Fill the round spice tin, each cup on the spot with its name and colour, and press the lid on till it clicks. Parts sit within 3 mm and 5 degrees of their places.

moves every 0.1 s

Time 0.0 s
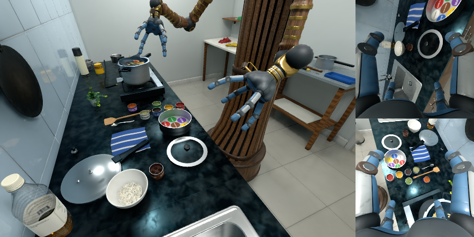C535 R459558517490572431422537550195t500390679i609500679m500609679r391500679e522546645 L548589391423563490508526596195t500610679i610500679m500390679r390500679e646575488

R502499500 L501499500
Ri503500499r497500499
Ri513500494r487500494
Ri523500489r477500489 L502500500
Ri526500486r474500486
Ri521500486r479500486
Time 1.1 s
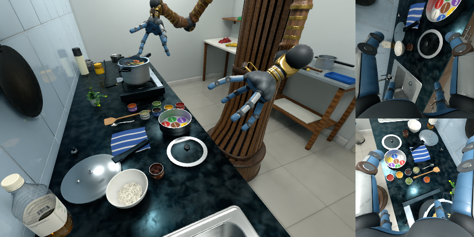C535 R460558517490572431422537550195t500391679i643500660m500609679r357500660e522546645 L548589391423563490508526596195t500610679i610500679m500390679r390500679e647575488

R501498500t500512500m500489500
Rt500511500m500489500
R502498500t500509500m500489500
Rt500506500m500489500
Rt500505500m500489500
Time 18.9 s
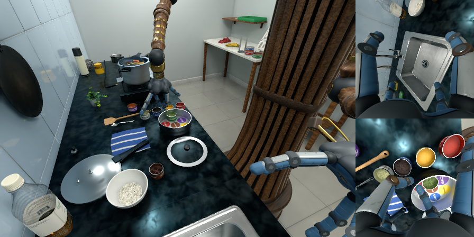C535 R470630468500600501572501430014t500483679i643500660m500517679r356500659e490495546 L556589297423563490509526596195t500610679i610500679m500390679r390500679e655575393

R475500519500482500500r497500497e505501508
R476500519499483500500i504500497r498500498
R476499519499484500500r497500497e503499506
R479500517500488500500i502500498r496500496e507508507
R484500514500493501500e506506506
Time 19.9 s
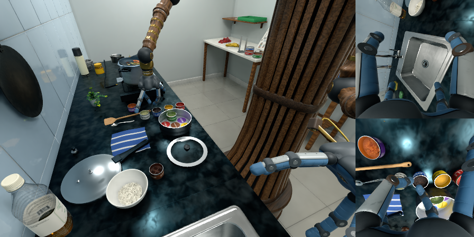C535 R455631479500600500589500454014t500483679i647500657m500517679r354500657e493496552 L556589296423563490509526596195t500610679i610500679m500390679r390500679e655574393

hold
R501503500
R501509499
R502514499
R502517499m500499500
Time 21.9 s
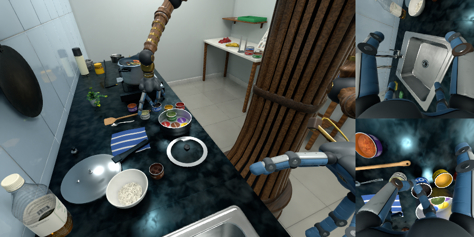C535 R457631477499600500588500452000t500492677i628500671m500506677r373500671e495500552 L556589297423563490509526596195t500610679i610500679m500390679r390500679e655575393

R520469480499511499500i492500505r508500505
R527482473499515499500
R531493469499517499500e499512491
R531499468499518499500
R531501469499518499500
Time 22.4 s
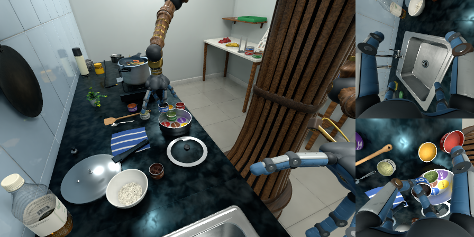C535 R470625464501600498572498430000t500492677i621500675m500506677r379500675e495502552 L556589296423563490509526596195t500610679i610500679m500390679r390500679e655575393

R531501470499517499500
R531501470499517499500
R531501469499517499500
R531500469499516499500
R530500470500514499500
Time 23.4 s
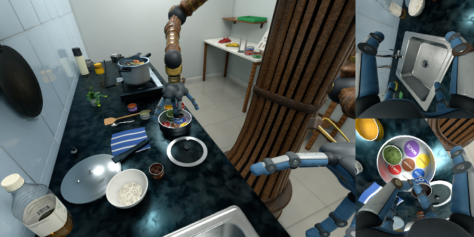C535 R495626439502600496536496407000t500492677i621500675m500506677r379500675e500522540 L556589296423563490509526596195t500610679i610500679m500390679r390500679e655575393

R501499501
R501500501
R501505500
R502511500
R502515500
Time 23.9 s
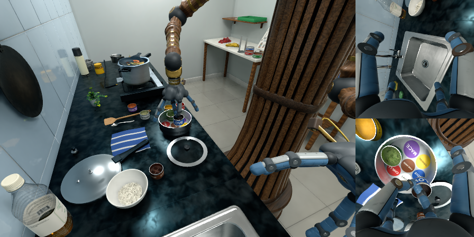C535 R495630439502600496536496407000t500492677i621500675m500506677r379500675e500523540 L556589296423563490509526596195t500610679i610500679m500390679r390500679e655575393

R501517500
R501517500
R502517500
R502516500
R501515501t500517489m500475482e500505492
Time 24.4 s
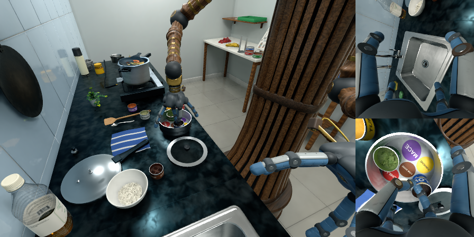C535 R495639439502600496536496407000t500492677i621500675m500506677r379500675e502527537 L556589296423563490509526596195t500610679i610500679m500390679r390500679e655575393

R501512500t500505497m500492495
R501509500t500499500m500501500
Rt500499500m500501500
Rt500499499m500501499
Rt500498499m500502499
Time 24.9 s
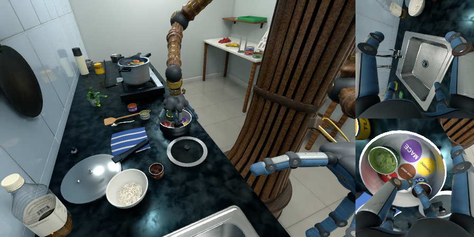C535 R495643439502600496536496407000t500490678i621500675m500509678r379500675e503528536 L556589296423563490509526596195t500610679i610500679m500390679r390500679e655574393

Rt500494500i506500497m500507500r494500497
Rt500493501i514500491m500508501r486500491
R501487501t500496501i518500488r486500491
R500473503501500500500i516500488m500503501r488500492
R495469514501495501500i511500491r488500491
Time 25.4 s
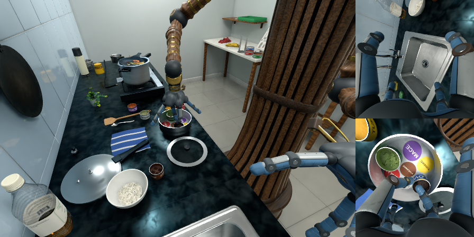C535 R494635440501600496537496407013t500483678i640500663m500516678r362500665e502526538 L556589296423563490509526596195t500610679i610500679m500390679r390500679e655574393

R490474528501488501500r492500493
R486484536501483500500i505500496
R485494538501482500500r495500496
R485499538501482500500i505500496r497500497
R485500538501481500500r495500496
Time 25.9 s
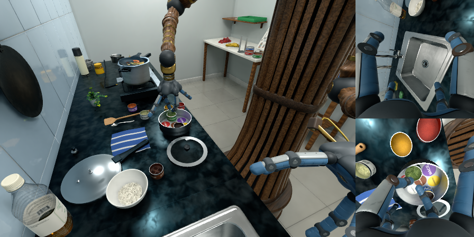C535 R486630460501600498565498424013t500483679i645500658m500516678r359500662e498510550 L556589297423563490509526596195t500610679i610500679m500390679r390500679e655575393

R485500538501481501500r495500496
R485500537501482501500
R486500537501482500500i502500498
R486499538501483500500e502481514
R487499533501487500500e510493517
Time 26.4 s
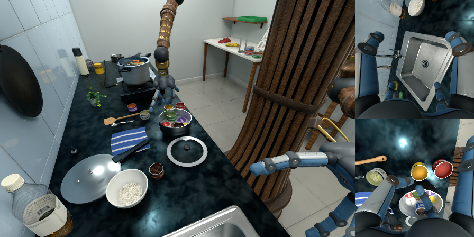C535 R476631480500600500587500450013t500483679i644500660m500516678r354500657e498497559 L556589296423563490509526596195t500610679i610500679m500390679r390500679e655575393

R490500527501493500500i503500497e512500515
R495500516500497500500
R499499506
hold
hold
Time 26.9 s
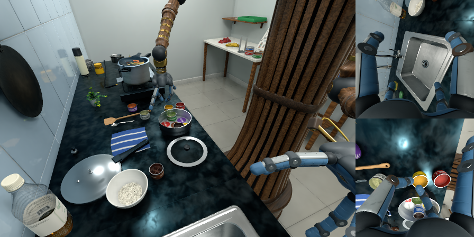C535 R474631486501600500589499454013t500483679i644500660m500517678r354500657e502496564 L556589296423563490509526596195t500610679i610500679m500390679r390500679e655574393

hold
hold
R501506500501500501500
R501512500
R502516499
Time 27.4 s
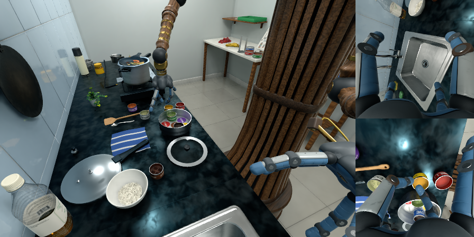C535 R474635486500600501589500454013t500483679i644500660m500516678r354500657e502498562 L556589297423563490509526596195t500610679i610500679m500390679r390500679e655574393

R502517499t500502500i502500498m500498500e506519497
R501516499t500504500m500496500e508520498
R501514500t500504500m500496500e504514496
R502511500t500504500m500495500
R502507500t500504500m500495500
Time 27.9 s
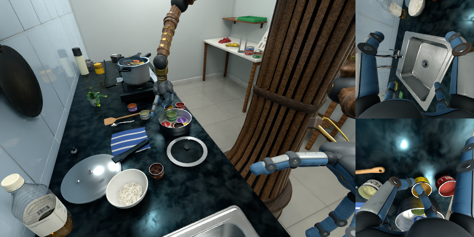C535 R474643486500600501589500454004t500489679i643500661m500512679r354500657e504506561 L556589296423563490509526596195t500610679i610500679m500390679r390500679e655575393

R501503500t500504500m500495500
Rt500505500m500495500
Rt500504497m500493496r501500501
Rt500514490i499500500m500480485r505500504
R501498500t500522483i496500503m500468473r507500506
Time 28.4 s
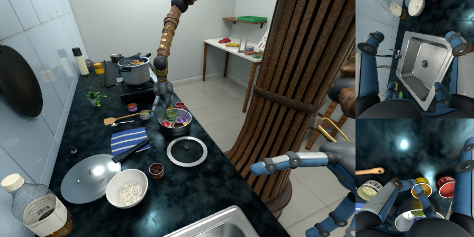C535 R474644486500600501589500454000t500492678i640500663m500507677r357500660e504507560 L556589296423563490509526596195t500610679i610500679m500390679r390500679e655575393

R501487499t500524482i493500505m500466472r508500506
R502474499t500523483i495500504r508500506
R505463495500499500500i497500502r508500506
R509458489500497500500i499500501r508500505
R514464477500494499500r508500505
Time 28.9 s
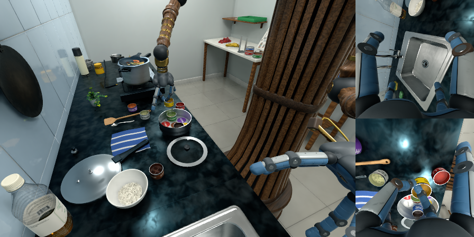C535 R475629483499600500590501456000t500493677i631500670m500507677r368500668e503498564 L556589296423563490509526596195t500610679i610500679m500390679r390500679e655575393

R521475467500492498500i497500502r508500505
R525485460500491498500i498500501r508500505
R526490458499490499500r509500505
R528494457499490498500i498500501
R528497457500490498500i496500502r504500502
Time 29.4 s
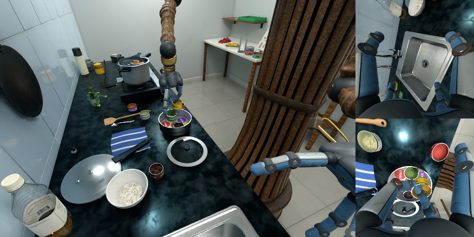C535 R490621460502600500596498474000t500493677i627500672m500507677r381500676e495498553 L556589296423563490509526596195t500610679i610500679m500390679r390500679e655575393

R527501459500491499500r503500501
R525504462499492499500i496500502r503500501
R518510472499494499500i496500502
R511513484
R506509493i496500502
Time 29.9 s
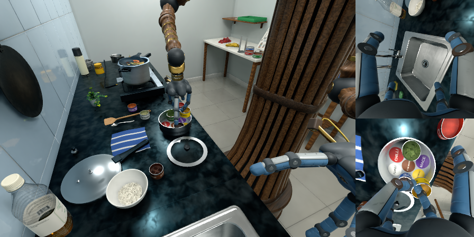C535 R500626445504600500599496484000t500493677i621500675m500507677r384500677e490506538 L556589296423563490509526596195t500610679i610500679m500390679r390500679e655575393

hold
hold
Ri497500501
R501500500
R501505501
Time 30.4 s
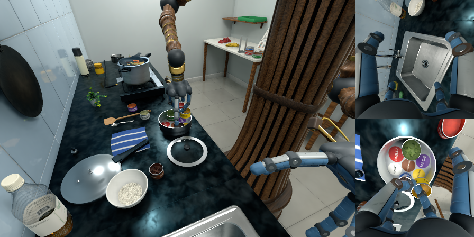C535 R499626445504600500599496484000t500493677i617500677m500507677r384500677e490507537 L556589296423563490509526596195t500610679i610500679m500390679r390500679e655575393

R501510502499499500500i498500500
R501514501
R502516501
R502517500
R501517500
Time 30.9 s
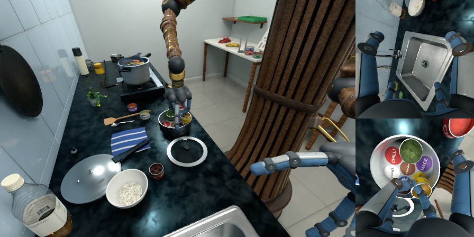C535 R500634446504600499599496485000t500493677i615500677m500507677r384500677e491511536 L556589296423563490509526596195t500610679i610500679m500390679r390500679e655575393

R501517500
R501516500500500500500t500517488m500474481
R501512500t500506496m500491494
R502508500t500499500m500501500
R501504501t500499500m500501500
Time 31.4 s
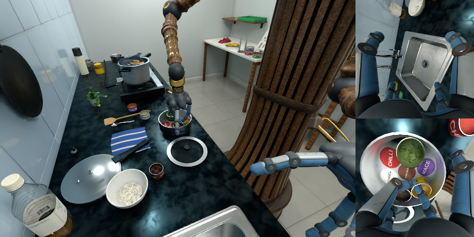C535 R499642446504600499599496485000t500492677i615500677m500508678r384500677e493515534 L556589296423563490509526596195t500610679i610500679m500390679r390500679e655575393

Rt500499500m500501500
R501499500t500498499m500502499
Rt500494500i509500496m500506500r491500496
Rt500493501i520500490m500507501r481500490
Rt500496501i518500490r478500486
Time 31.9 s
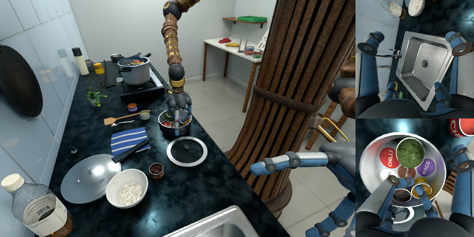C535 R499643446504600499599496485011t500484678i629500670m500514678r370500670e493516534 L556589296423563490509526596195t500610679i610500679m500390679r390500679e655575393

R501491500t500498501i516500489r483500487
R500476501i513500490m500502501r489500491
R489469506500503500500i510500492r492500494
R473472515501507500500i506500495
R461480521501512500500
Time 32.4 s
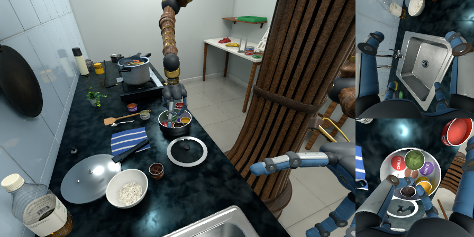C535 R493632449504600499598496480014t500483679i644500659m500517679r354500658e491508539 L556589296423563490509526596195t500610679i610500679m500390679r390500679e655575393

R456491523501516500500
R454498524501518501500i501500499
R454500525501519501500
R454500524501519501500r500500499
R455500524501519501500
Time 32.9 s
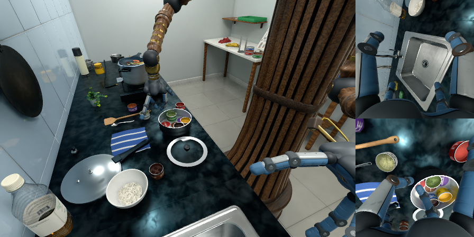C535 R468630462503600500585497448014t500483679i646500657m500517679r355500658e494505546 L556589296423563490509526596195t500610679i610500679m500390679r390500679e655575393

R455500523500519502500r498500498
R455500523500519502500e500501499
R455500524501519502500
R454499524501518502500
R455500524501518502500
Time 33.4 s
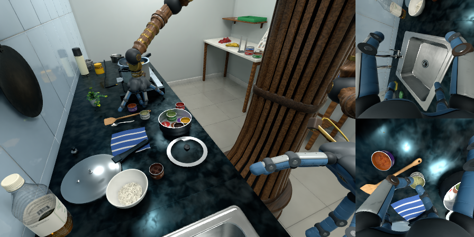C535 R439631476501600500559499419014t500483679i646500657m500517679r356500659e494507546 L556589296423563490509526596195t500610679i610500679m500390679r390500679e655574393

R455499524500517502500
R460499521500512501500e493502486
R469499516500506501500
R481499510501503502500
R494499504
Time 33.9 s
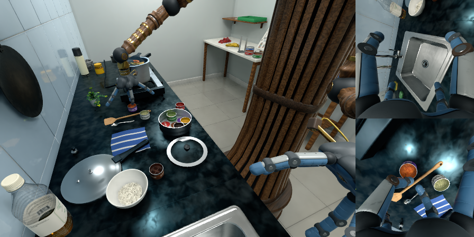C535 R421631484501600500545500410014t500483679i646500657m500517679r356500659e492508541 L556589296423563490509526596195t500610679i610500679m500390679r390500679e655575393

hold
hold
hold
hold
R501499499
hold
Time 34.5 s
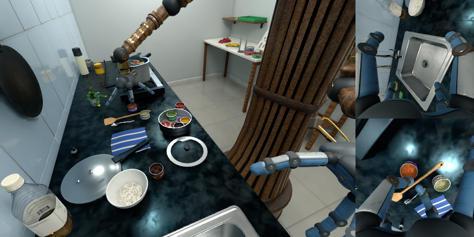C535 R421631484500600500545500411014t500483679i646500657m500517679r356500659e492508541 L556589296423563490509526596195t500610679i610500679m500390679r390500679e655575393

hold
hold
R502505500
R501512500
R502516499
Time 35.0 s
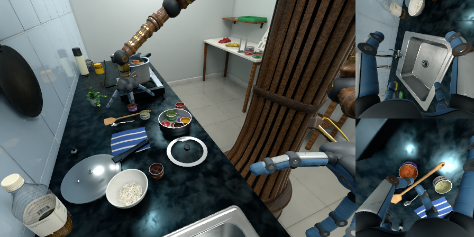C535 R421634484500600500545500411014t500483679i646500657m500517679r356500659e492510540 L556589296423563490509526596195t500610679i610500679m500390679r390500679e655575393

R501515500500500500500t500503500m500497500r498500498
R502515499t500505500m500495500
R501514499t500505500m500495500
R501510500t500505500m500494500r498500498
R502506500t500505500m500494500
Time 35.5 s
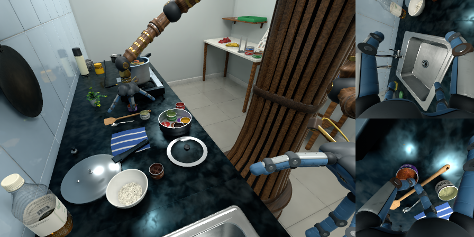C535 R421643484500600500545500411001t500490679i646500657m500511680r357500660e493515535 L556589296423563490509526596195t500610679i610500679m500390679r390500679e655575393

R502502500t500505500m500494500
Rt500504498i499500501m500494497e498499495
R501499500t500512492i496500504m500480486r500500499
Rt500521484i493500506m500468474r504500503
R501497500t500525481i492500506m500464469r507500505
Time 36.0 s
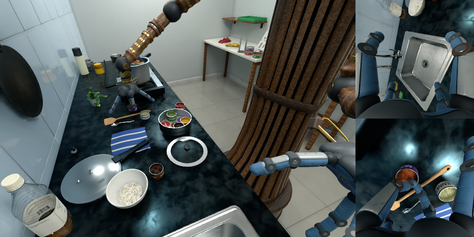C535 R421644484500600500545500411000t500493678i641500662m500507678r363500665e493515534 L556589296423563490509526596195t500610679i610500679m500390679r390500679e655574393

R501485500t500524482i492500506m500464470r506500504
R503472500i492500506m500464471r503500502
R509461497500501500500i492500505r501500500e497478519
R517457494500504500500i492500505e498476522
R527465489500510499500i492500505r498500498e502482520
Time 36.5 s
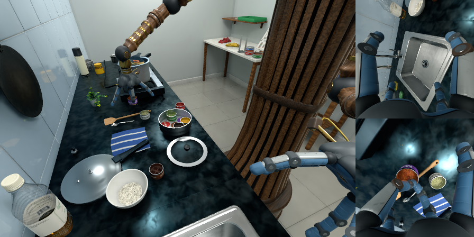C535 R426627482499600500540501409000t500493677i628500670m500507678r375500674e493506544 L556589297423563490509526596195t500610679i610500679m500390679r390500679e655574393

R536478484500515499500i492500505e505492515
R540489482500518499500i491500505e506500511
R540494483500518499500
R540496483500518498500i494500503
R539497483500518498500
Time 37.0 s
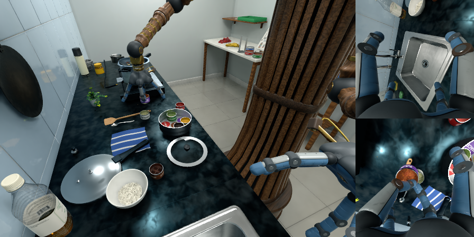C535 R447622473500600501508501400000t500493677i618500676m500507678r377500675e497506552 L556589296423563490509526596195t500610679i610500679m500390679r390500679e655575393

R540497483501518499500
R539496484501518500500e506510501
R539496483501518499500e506511500
R540496483501518499500e508514499
R540497483501518499500e509516498
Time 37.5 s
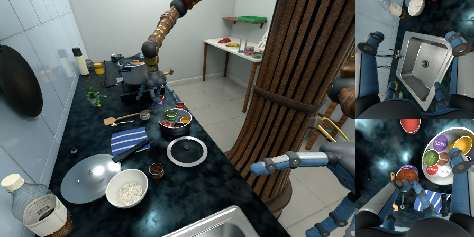C535 R468620465501600502473502404000t500493677i616500677m500507678r377500675e502512554 L556589296423563490509526596195t500610679i610500679m500390679r390500679e655575393

R540497483501518500500e509517497
R539498483501518500500
R539500483501517499500
R540503483501517499500
R540506483501515500500
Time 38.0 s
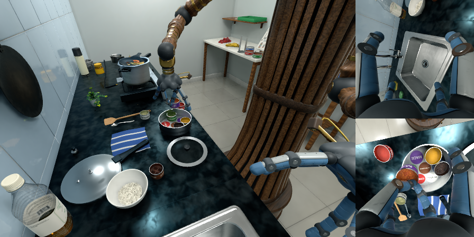C535 R489621456502600503443504418000t500493677i616500677m500507678r377500675e509523553 L556589296423563490509526596195t500610679i610500679m500390679r390500679e655574393

R532511487500509500500
R520515492500504500500
R510510496
hold
hold
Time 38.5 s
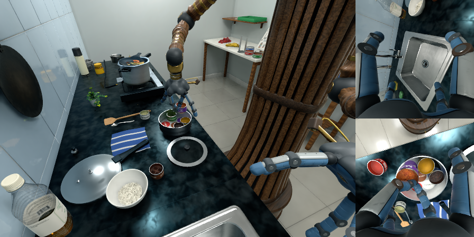C535 R497626453502600503438504422000t500493677i616500677m500507678r377500675e513530550 L556589296423563490509526596195t500610679i610500679m500390679r390500679e655574393

hold
R501504501
R501511501500501500500
R501515500
R501516500
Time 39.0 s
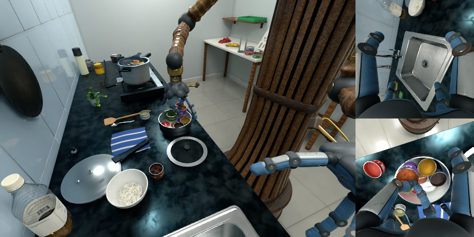C535 R497631453503600503437504422000t500493677i616500677m500507678r377500675e514532549 L556589296423563490509526596195t500610679i610500679m500390679r390500679e655574393

R501517501
R501518500
R501517500
R501515500t500518488i499500500m499472479r495500497
R501512500t500506496m500490494r498500499
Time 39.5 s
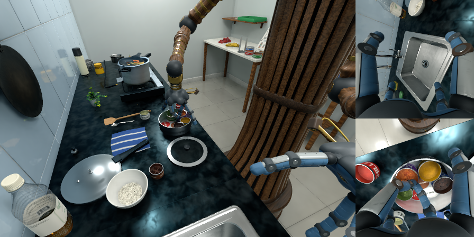C535 R496641453503600503437504422000t500493678i616500677m500507678r376500674e516535547 L556589296423563490509526596195t500610679i610500679m500390679r390500679e655574393

R502509500t500499500i501500500m500501500r500500501
Rt500499500i501500500m500501500
R501500500t500499499m500501499
Rt500498499m500502499r502500502
Rt500494500i510500495m500506500r494500496
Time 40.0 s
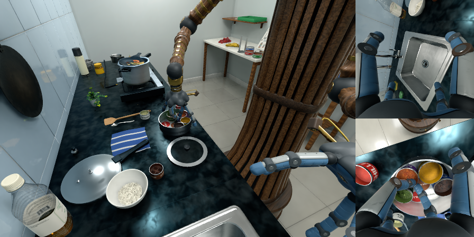C535 R496643453503600503437504422001t500490677i617500677m500510678r377500675e516536546 L556589296423563490509526596195t500610679i610500679m500390679r390500679e655574393

Rt500492501i517500490m500508501r487500491
R502488501t500495501i517500490m500506501r486500490
R502473503i515500489r480500485e494488509
R505469517500504500500i513500490e501484522
R509474535499509501500i510500492
